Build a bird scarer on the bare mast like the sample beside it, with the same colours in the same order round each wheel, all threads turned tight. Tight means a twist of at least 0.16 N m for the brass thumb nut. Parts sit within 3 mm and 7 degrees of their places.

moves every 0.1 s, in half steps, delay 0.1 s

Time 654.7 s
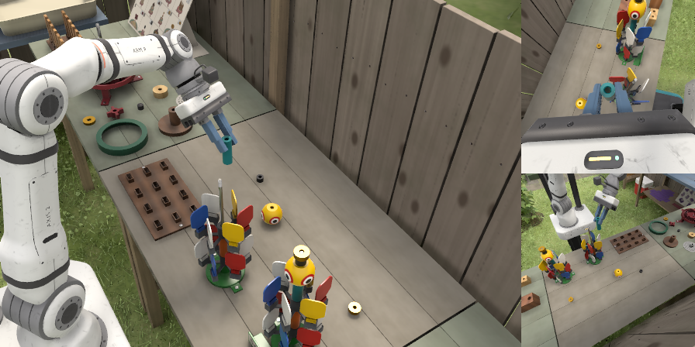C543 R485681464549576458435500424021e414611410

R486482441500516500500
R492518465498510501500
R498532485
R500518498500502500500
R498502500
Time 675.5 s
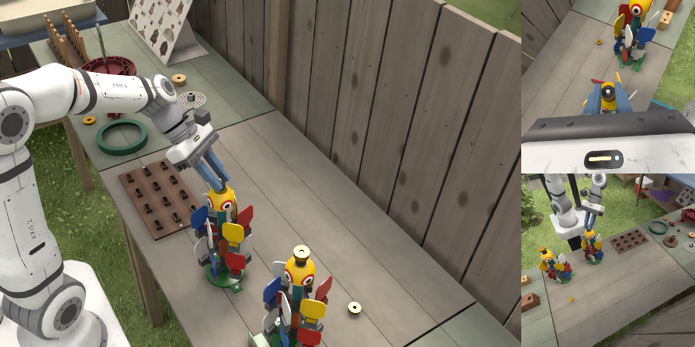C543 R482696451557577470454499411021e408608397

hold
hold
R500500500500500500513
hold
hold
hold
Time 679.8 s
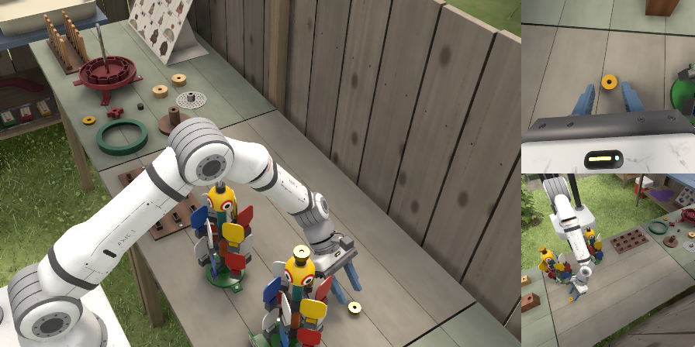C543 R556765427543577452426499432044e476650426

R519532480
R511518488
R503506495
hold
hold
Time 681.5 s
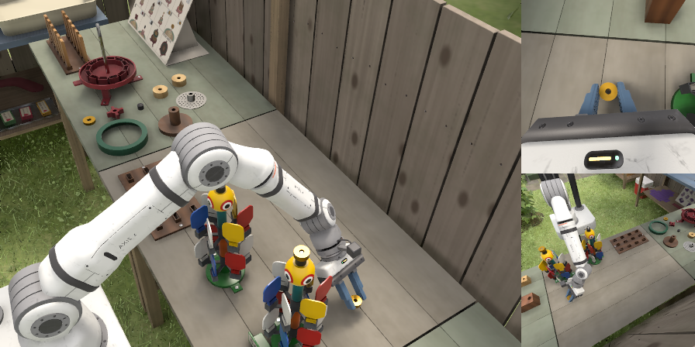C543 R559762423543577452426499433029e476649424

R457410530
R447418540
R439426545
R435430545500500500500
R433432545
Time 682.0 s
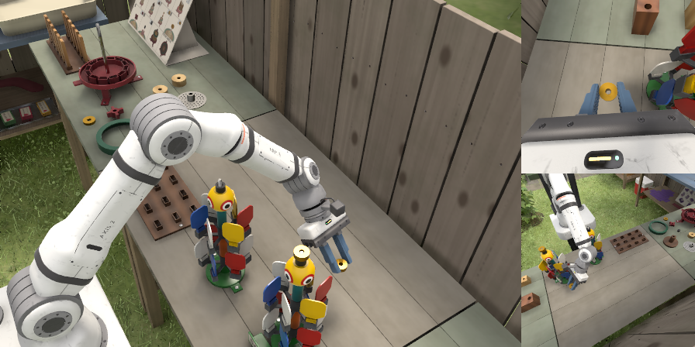C543 R547739432543577452426499433029e460634423

R430432540
R429432536
R427432529
R424432524
R423430520
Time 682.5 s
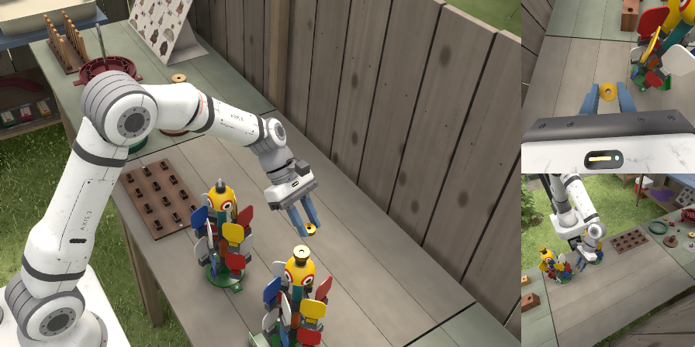C543 R528720442543576452426500433029e443622422

R422430515
R422430513
R423432512
R421432511
R421430511
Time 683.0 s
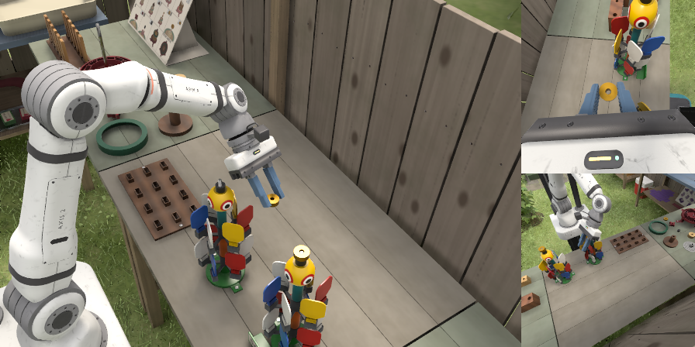C543 R510704446543576452426500433029e426614414

R421430511
R423434512
R431450512
R444470511
R464504505
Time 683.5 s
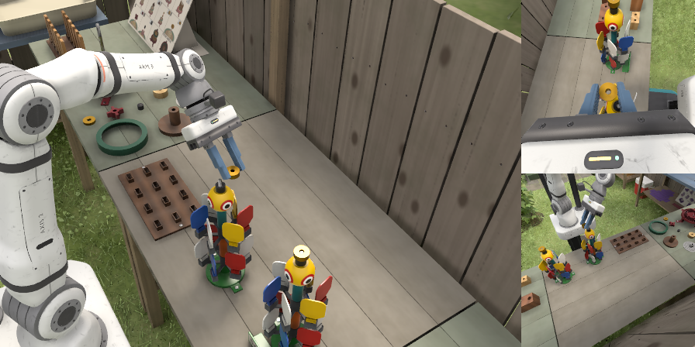C543 R487685450543576452426500433029e413609404

R483528502
R496526501
R500510502
hold
hold
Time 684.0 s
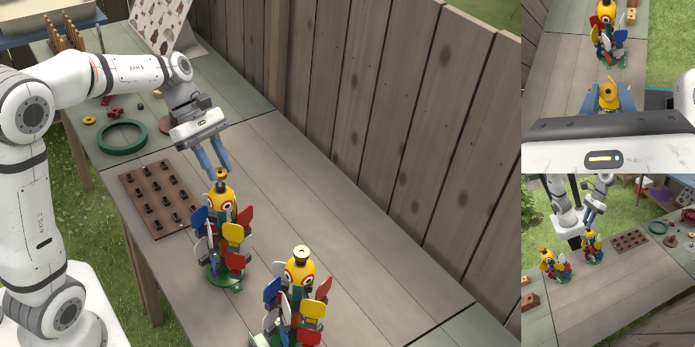C543 R482688451543576452426499433029e412609404

R500504500
R500508502
R500512502
R500514500
R500514498
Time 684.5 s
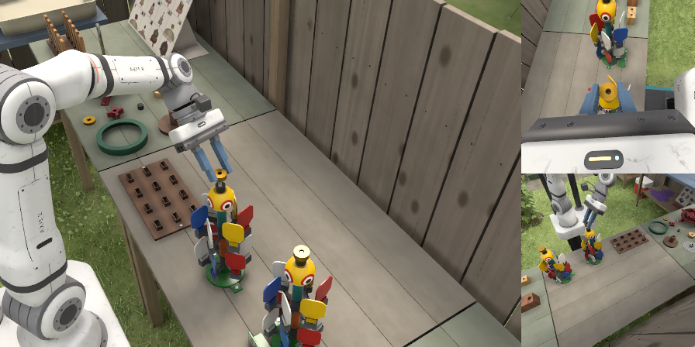C543 R482690451543576452426499433029e412609405

R500512500
R500508500
hold
hold
R500500498500500500513
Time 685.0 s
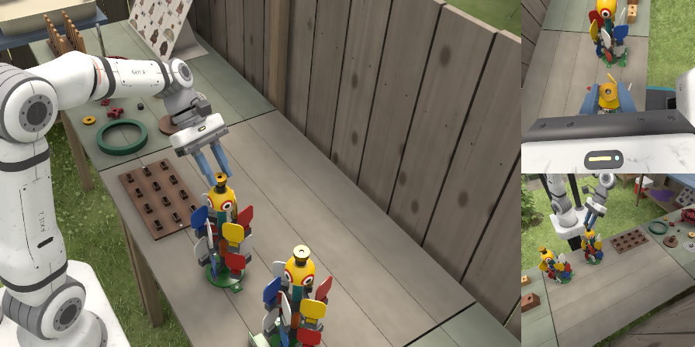C543 R482692451543576452426500433029e413610405

hold
hold
hold
hold
hold
R500500500
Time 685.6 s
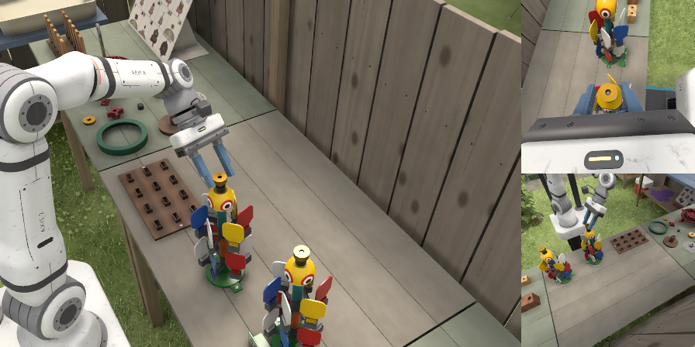C543 R482692451543576452426500433042e413610405

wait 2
R500502500507500506500
R500502502515500514500
R498502501522500520500
R498502501525500523500
R498502501527500523500
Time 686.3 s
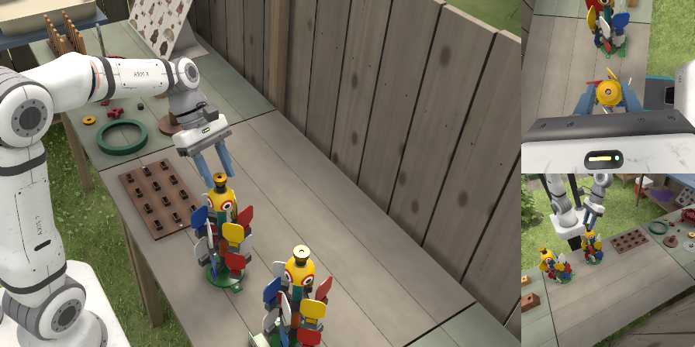C543 R481693451534586461426499433042e412609402

R498502501527500525500
R497504503527500525500
R497504503527500523500
R497502503527500523500
R498500501527500523500
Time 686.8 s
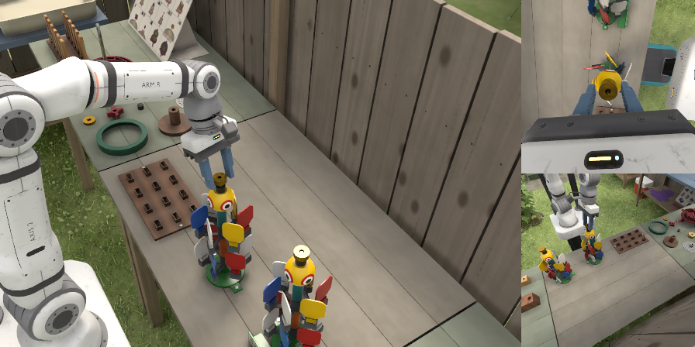C543 R481694452513598485426500433042e411608397

R498500501522500520500
R500502502517500515500
R500500502508500508500
hold
hold
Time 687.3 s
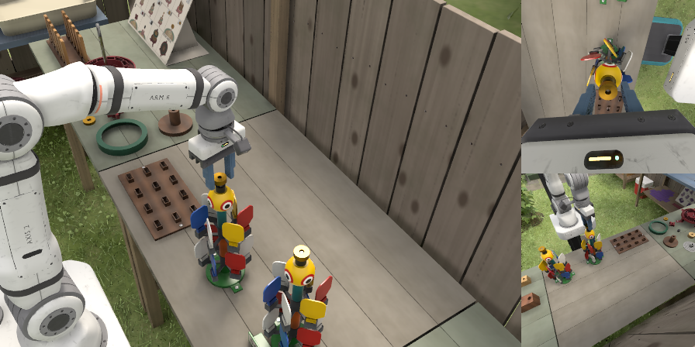C543 R481694452500600500426500433042e412608395

hold
R498500500500476500495
R498500500500450500500
R500500500500424500500
R500500500500402500500
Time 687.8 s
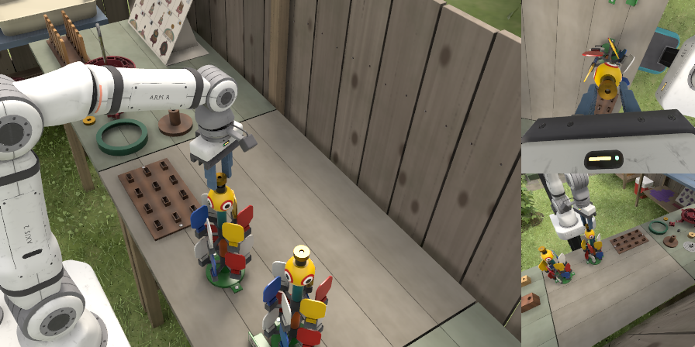C543 R480694452500600500444499417037e411608395

R500500500500392500500
R500500500500394500500
R500500500500412500500
R500500500500436500500
R500500500500466500500
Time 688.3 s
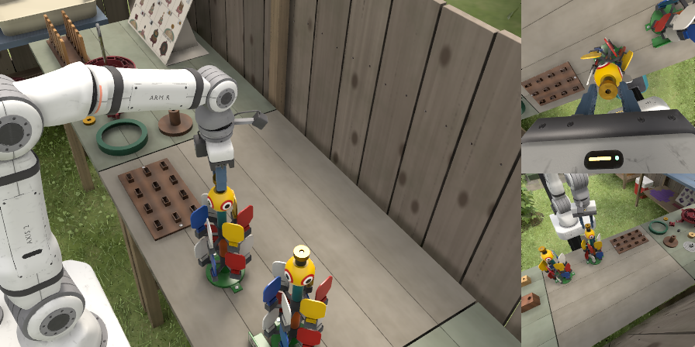C543 R480694452500600500529500404037e411608395

R500500500500488500500
hold
R500500500500500500463
hold
hold
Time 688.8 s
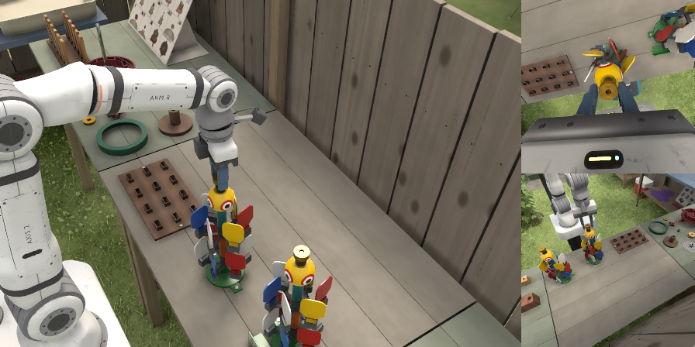C543 R480694452500600500538500408034e412608395

hold
R500498500500504500500
R500498500500522500500
R500498500500544500500
R500498500500570500500
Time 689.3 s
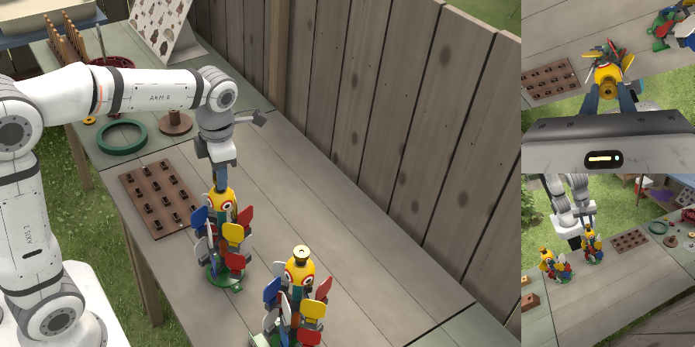C543 R480694452500600500528500404029e412608395

R500500500500590500500
R500500500500598500500
R500500500500600500500
R500500500500602500500
R500500500500602500500
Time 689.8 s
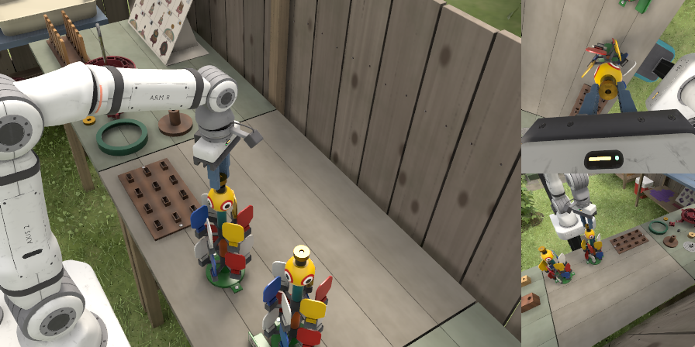C543 R480694452500600500455500410029e412608395

R500500500500602500500
R500500500500602500500
R500500500500602500500
R500500498500602500500
R499500498500602500500
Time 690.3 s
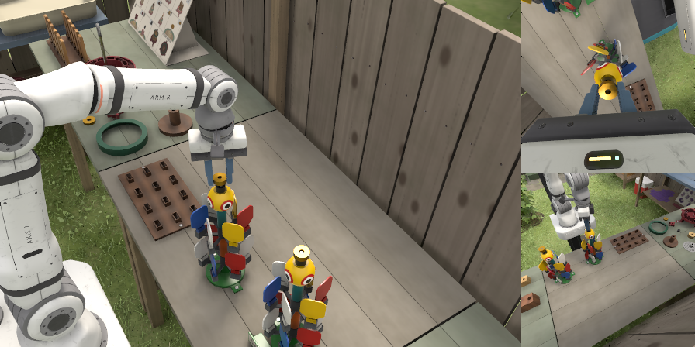C543 R480694452500600499401500483029e412608396

R498500500500598500500
R498500500500580500500
R498498500500558500500
R498498500500532500500
hold
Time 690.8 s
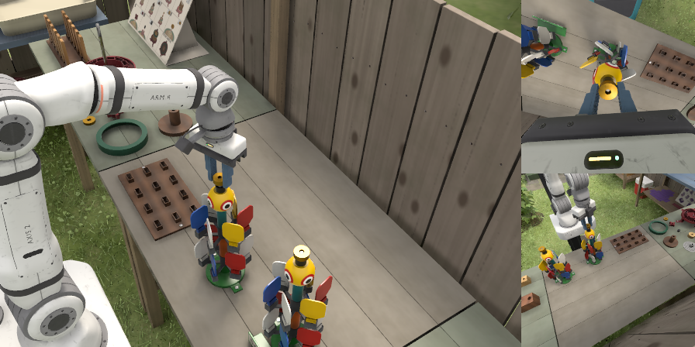C543 R481694452500600499420500560029e412608396

hold
R498498500500500500510
R498498500500500500508
hold
R500500500
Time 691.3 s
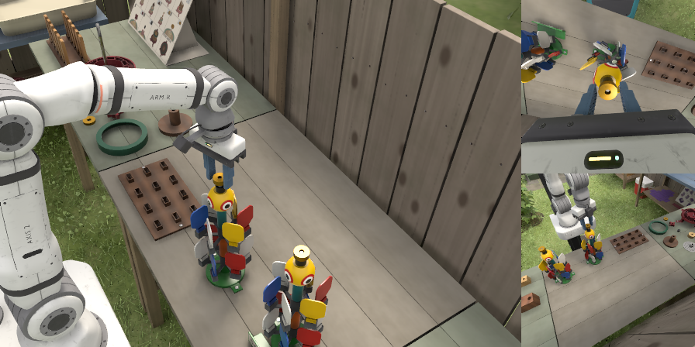C543 R480694452500600499421500562039e412608396

R502500500500496500500
R500500500500478500500
R500500498500454500500
R500500498500428500500
R500500500500406500500
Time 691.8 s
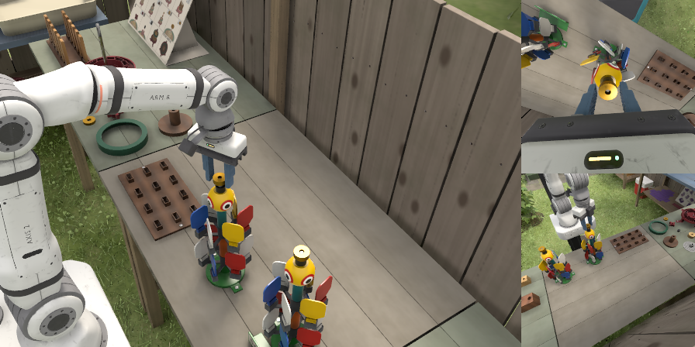C543 R480694452500600499409500541037e412608396

R500500500500396500500
R500500500500394500500
R500500500500394500500
R500500500500394500500
R500500500500394500500
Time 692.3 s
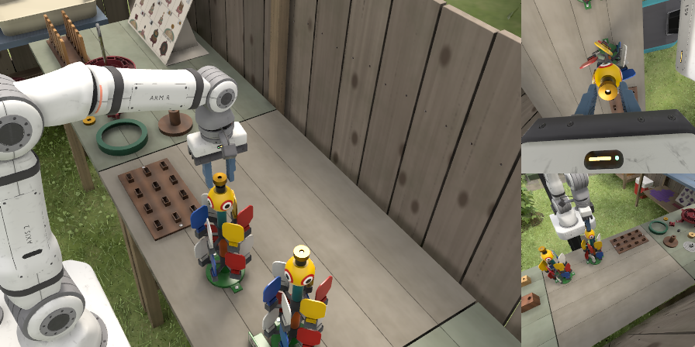C543 R480694452500600500414500450037e412608395

R500498500500396500500
R500498500500396500500
R500500500500394500500
R500500500500394500500
R500500500498394500500
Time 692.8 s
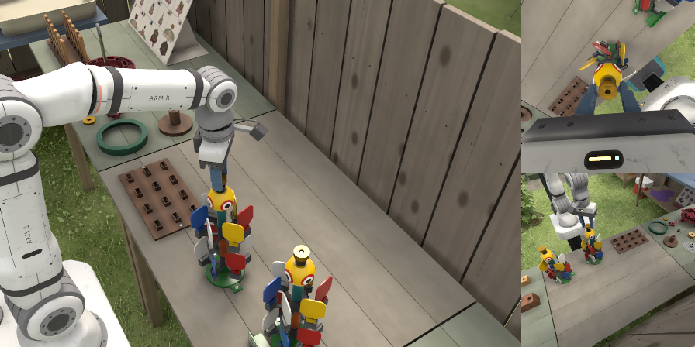C543 R480694452500600500483500401037e411608395

R500500500498394500500
R500500500500394500500
R500500500500394500500
R498500500500394500500
R498500500500394500500
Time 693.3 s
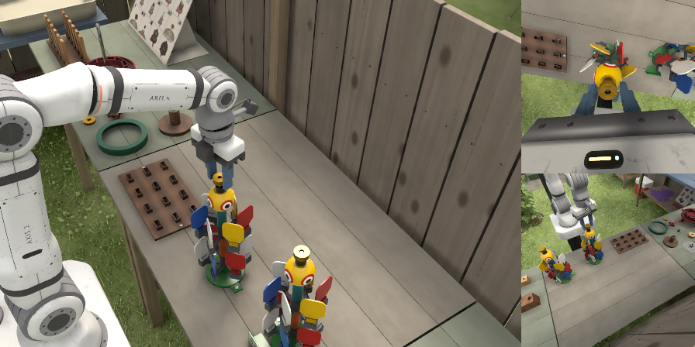C543 R480694452500600500578500438037e411608395

R500500500500394500500
R500500500498394500500
R500500500498394500500
R500498500500394500500
R500498500500396500500
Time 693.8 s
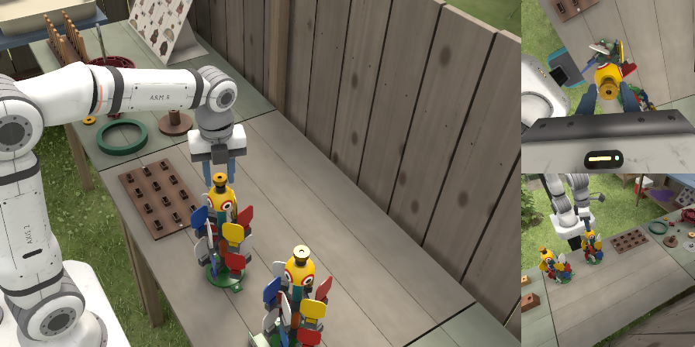C543 R480694452500600499595501530037e412608395

R500500500500396500500
R500500500500394500500
R500500500500394500500
R500500500500394500500
R500500500500394500500
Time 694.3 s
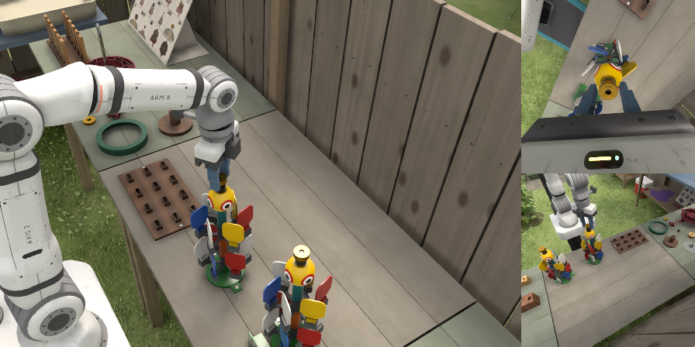C543 R480694452500600500538501593037e412608395

R500500500500398500500
R500498500500416500500
R500498500500438500500
R500500500500466500500
hold
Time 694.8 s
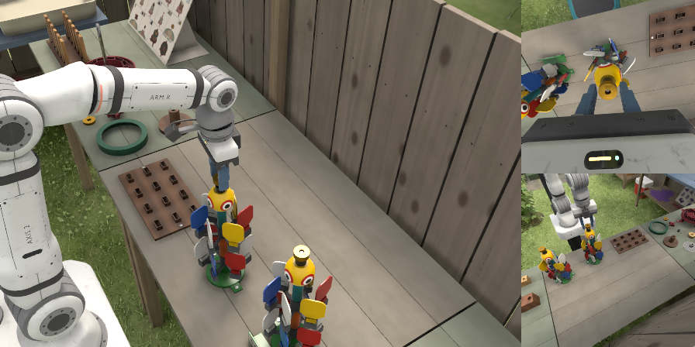C543 R480694452500600499455500590037e412608396

hold
R500500500500502500463
hold
hold
hold
hold
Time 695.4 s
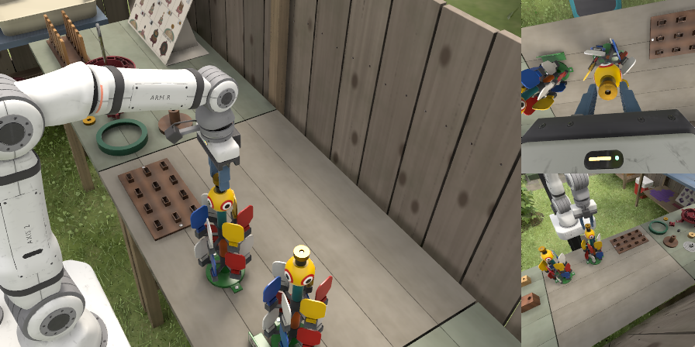C543 R480694452500600499454500589037e412608396

hold
hold
hold
R500498500500502500500
R500498500500520500500
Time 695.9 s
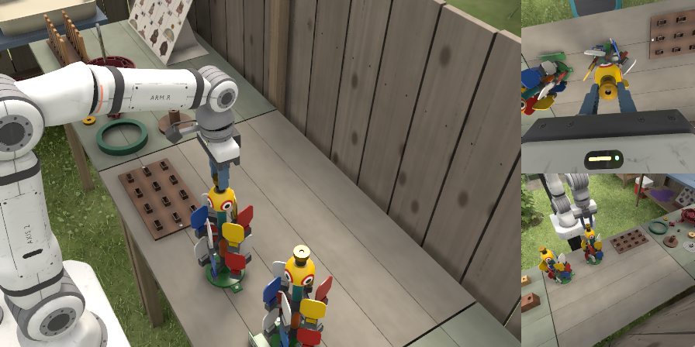C543 R480694452500600499454500589029e412608396

R500498500500544500500
R500498500500574500500
R500498500500594500500
R500498500500604500500
R500498500500606500500
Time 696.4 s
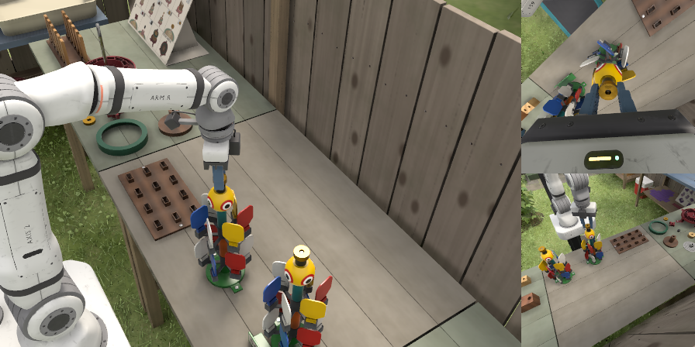C543 R480694452499600499502501600029e412608396

R500498500500606500500
R500498500500606500500
R500498500500606500500
R500498500500606500500
R500498500500606500500
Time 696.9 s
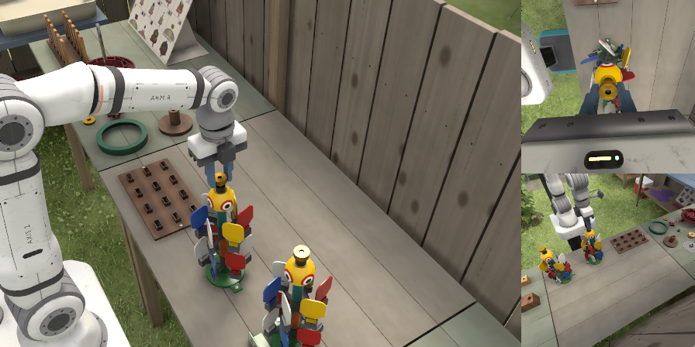C543 R480694452499600500584501554029e412608396

R500498500500606500500
R500498500500606500500
R498498500500606500500
R498498500500606500500
R498498500500606500500
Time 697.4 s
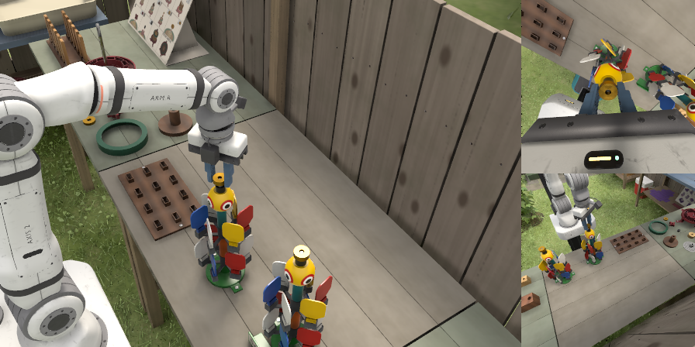C543 R481694452499600500588500452029e412608396

R498498500500606500500
R498498500500606500500
R498498500500606500500
R498498500500606500500
R498498500500606500500
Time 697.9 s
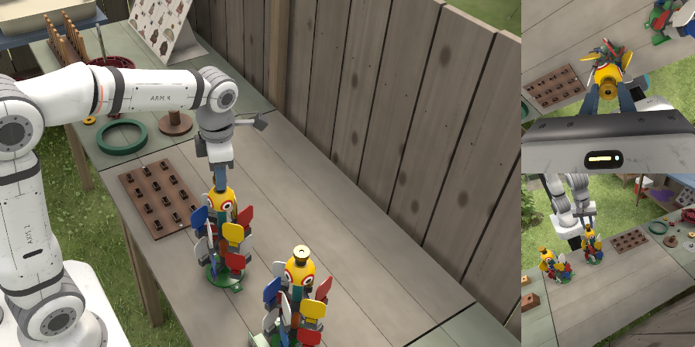C543 R481694452500600500519500402029e412608396

R498498500500606500500
R498498500500606500500
R498498500500604500500
R498498500500604500500
R498498500500606500500
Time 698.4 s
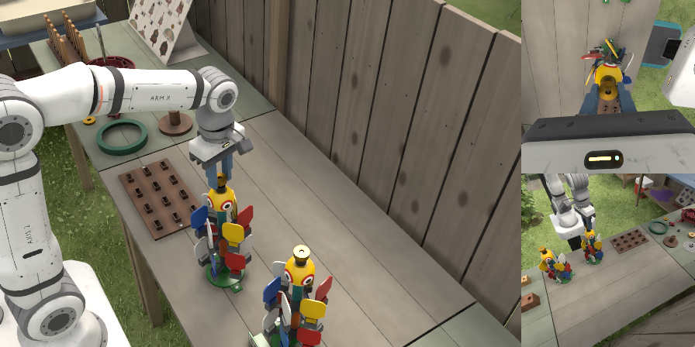C543 R481694452500600500423500436029e412608395

R498498500500606500500
R498498500500606500500
R500498500500606500500
R500498500500602500500
R500498500500584500500
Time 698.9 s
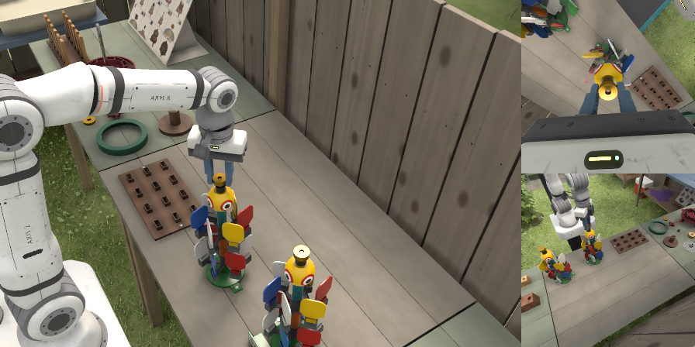C543 R480694452500600499404500527029e412608396

R500498500500562500500
R500498500500534500500
hold
hold
hold
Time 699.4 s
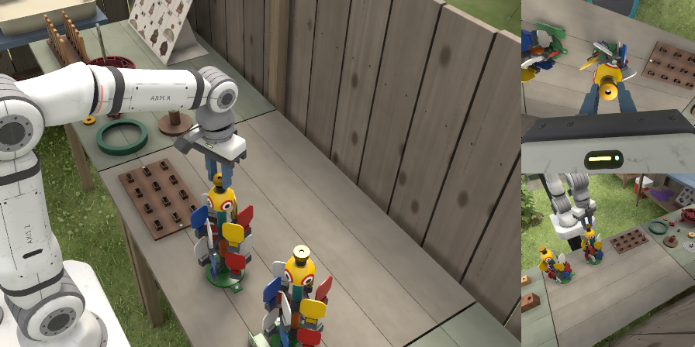C543 R480695452500600499421500561029e412608396

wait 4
R500498500500500500510
R500498500500500500508
hold
hold
R500500500500490500500
R500500500500468500500
